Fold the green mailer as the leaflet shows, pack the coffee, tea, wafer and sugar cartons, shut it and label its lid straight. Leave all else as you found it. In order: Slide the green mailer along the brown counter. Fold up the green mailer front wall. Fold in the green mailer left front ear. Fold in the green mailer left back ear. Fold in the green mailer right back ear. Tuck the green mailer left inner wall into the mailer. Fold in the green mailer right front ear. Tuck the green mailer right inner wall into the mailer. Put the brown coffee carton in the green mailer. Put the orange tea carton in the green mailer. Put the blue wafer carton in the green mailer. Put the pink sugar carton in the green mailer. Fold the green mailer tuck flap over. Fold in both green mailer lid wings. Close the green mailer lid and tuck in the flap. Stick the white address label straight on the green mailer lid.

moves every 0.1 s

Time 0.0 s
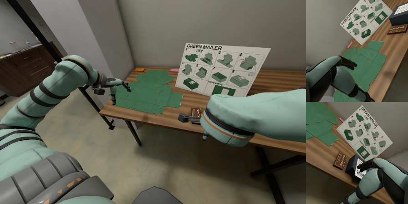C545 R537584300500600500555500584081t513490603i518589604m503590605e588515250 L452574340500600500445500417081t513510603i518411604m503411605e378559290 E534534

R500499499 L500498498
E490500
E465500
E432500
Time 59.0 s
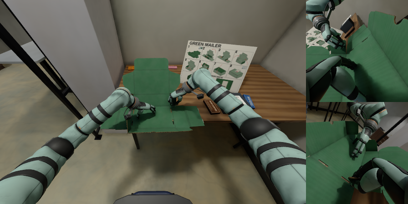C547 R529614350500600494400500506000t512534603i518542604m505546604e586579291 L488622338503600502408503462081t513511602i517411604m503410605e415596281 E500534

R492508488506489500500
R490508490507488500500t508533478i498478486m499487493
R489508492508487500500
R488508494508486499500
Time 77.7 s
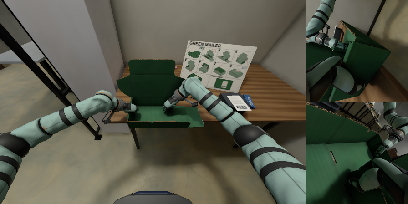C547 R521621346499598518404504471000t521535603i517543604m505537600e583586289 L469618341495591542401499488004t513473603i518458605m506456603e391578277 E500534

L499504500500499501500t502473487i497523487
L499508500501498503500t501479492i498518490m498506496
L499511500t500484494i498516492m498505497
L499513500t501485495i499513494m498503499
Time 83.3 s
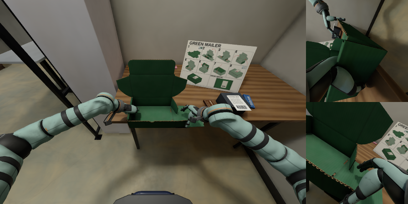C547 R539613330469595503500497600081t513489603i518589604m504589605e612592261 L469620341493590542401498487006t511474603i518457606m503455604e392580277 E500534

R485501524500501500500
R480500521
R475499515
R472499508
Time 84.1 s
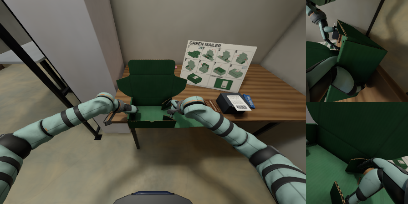C547 R519614339469595505500495600081t511491603i517588604m504589605e594596275 L469620341493590542401498487006t511474603i518457606m503455604e392579277 E500534

R482499505510503500500t505499500
R487499506513504501500t504498500i501501500
R494500499503501501500i501502499
R498500491491498500500
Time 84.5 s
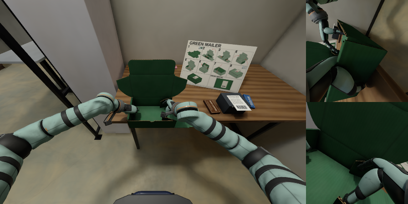C547 R515614339469594513503488599081t515490604i518588605m504589605e589600275 L469620341493590542401498487006t511474603i518457606m503455604e392580277 E500534

R500500488485496500500
R500499488485495500500t500499499i501503499
R500498492490496500500t499498499
Rt498498499i501505498
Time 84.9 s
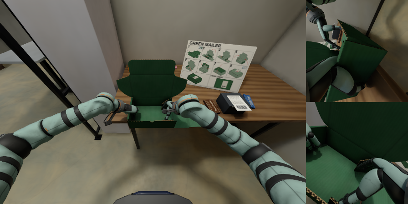C547 R515614334469595495497505600081t515492604i518589604m504589605e590597278 L469620341493590542401498487006t511474603i518457606m503455604e392579277 E500534

Rt500496498
Rt499495498i500503499
Rt500494498
R506499502502501500500t500494498
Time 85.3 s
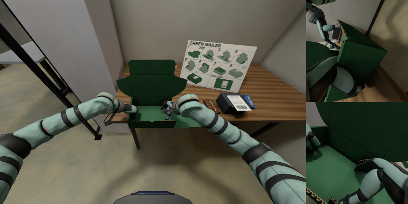C547 R515613335469595495498504600081t515491603i518590604m504589605e590596278 L469620341493590542401498487006t511474603i518457606m503455604e392579277 E500534

R515499507506502500500t499495498
R523500508507502500500i499501499
R530500504504501500500t498499499i499501500
R534500500t500500499
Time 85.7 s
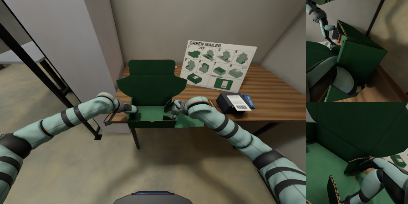C547 R526613337469595503500497600081t513488602i518591603m504589605e597597273 L469620341493590542401498487006t511474603i518457606m503455604e392579277 E500534

R535499498t498501500i500500501
R533499496502502498500t499501502i500498501
R531498493506504496500t500501502
R527497491508505494500t500501501
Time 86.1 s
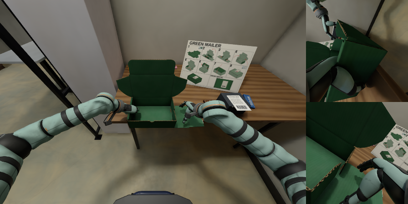C547 R540613335473596510503491599081t513489603i518590604m504589605e607594264 L469620341493590542401498487006t511474603i518457606m503455604e392579277 E500534

R522496490510506493500
R518497489512506492500
R516497489513505492500
R514498488514505492500
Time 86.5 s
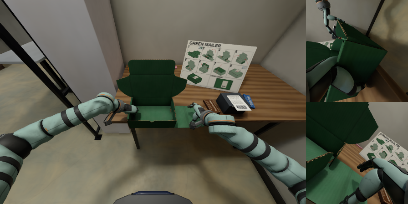C547 R549612331485594530509471595081t512489603i518590604m504589605e612596255 L469620341493590542401498487006t511474603i518457606m503455604e392580277 E500534

R512499486516505492500
R511500485518505492500
R510500484519504492500e504508471
R510502485519504492500e504505472
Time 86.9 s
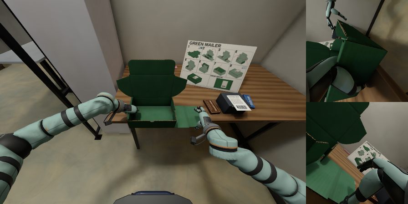C547 R554611325499584555511445583081t512489603i518590604m504589605e614600243 L469620341493590542401498487006t511474603i518457606m503455604e392580277 E500534

R510505487519504492500e503505473
R510508490517503493500
R510511494514502495500
R511517498513502496500
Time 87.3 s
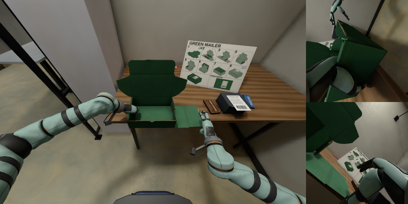C547 R559615322508568573508426567081t512489603i518590604m504589605e616601233 L469620341493590542401498487006t511474603i518457606m503455604e392580277 E500534

R513523502513502497500
R511520503510501499500
R504510501
hold
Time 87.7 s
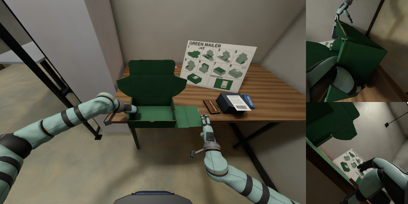C547 R563621323510559580508419558081t512489603i518590604m504589605e614603228 L469620341493590542401498487006t511474603i518457606m503455604e392580277 E500534

hold
hold
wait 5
R500500510502500499500e500499510 L499508501
R500501520503499499500 L499509501
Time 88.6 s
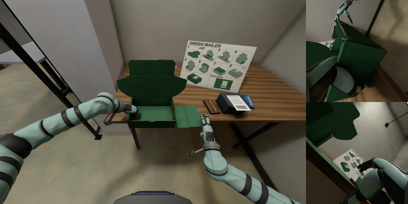C547 R563621325510558581508418557081t512489603i518590604m504589605e614603230 L469620342493590542401498487006t511474603i518457606m503455604e392580278 E500534

R500500524503498500500 L499510501
R500497521503498502500 L499511501
R500488512504496508500
R500478504504493513500
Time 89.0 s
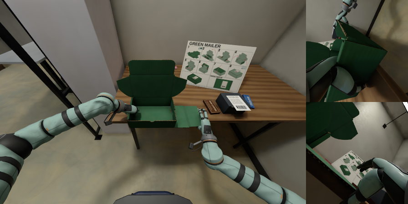C547 R563620333504554584510416553081t512489603i518590604m504589605e614603235 L469621342493590542401499487006t511475603i518458605m503455604e392580278 E500534

R498471501503492514500e513486500
R494469501502492513500e512485503
R490470502501492511500t501501500e509488505
R489470503498494510500e507490508 L498511501
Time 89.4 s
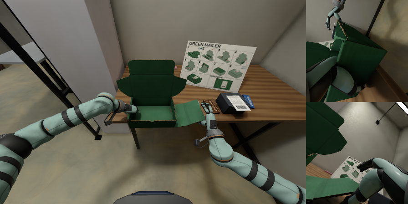C547 R560607333484550585520417552081t512489603i518590604m504589605e618597236 L469620342493590542401498487006t511475603i518458605m503455604e392580278 E500534

R486473503492498508500e503492515
R484477504486501506500
R484483504483502504500
R486489503483503502500t501501500
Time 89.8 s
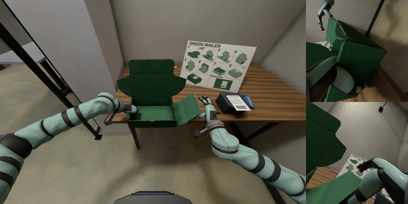C547 R553598334478562575528430566081t513490603i518590604m504589605e618595244 L469620342493590542401498487006t511475603i518458605m503455604e392580278 E500534

R486494502481504501500t501502500
R486496502480503501500t501503501e483505530
R484499502483499501500t501503501e488499526
R484501502487494502500t501503501e494495519
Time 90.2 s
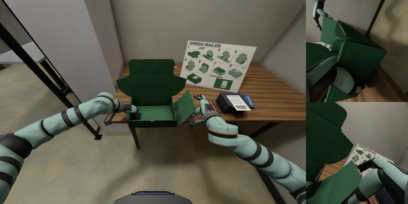C547 R547597334479579557530450581081t513492603i518590604m504589605e612597255 L469620342493590542401498487006t511475603i518458605m503455604e392580278 E500534

R484502499490489503500t501503501
R485503493493486504500t502503501 L498510501
R486502484498484505500t502501500 L498509501
R488502477501484505500t502499499 L498507501
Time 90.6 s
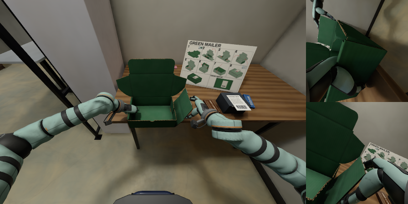C547 R541598330464583543515460590081t513496604i517590604m504589605e615592255 L469620341493590542401498487006t511475603i518458605m503455604e391579277 E500534

R493500483501490504500t501497499
R497499494t499495499
Rt499495500i501499500
R499500500t499497500
